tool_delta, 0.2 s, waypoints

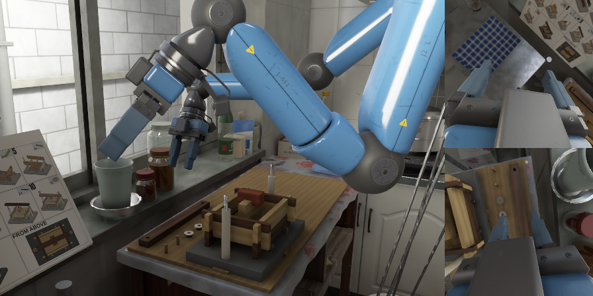R -112 312 1066, -21 89 -40, -88 0 47, 42. L -149 131 569, -64 76 -7, -11 0 99, 94. Base. Camera 496, 0 24 97, 100 -1 0

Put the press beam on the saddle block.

R488499523500500500500 L484500520 B500500500
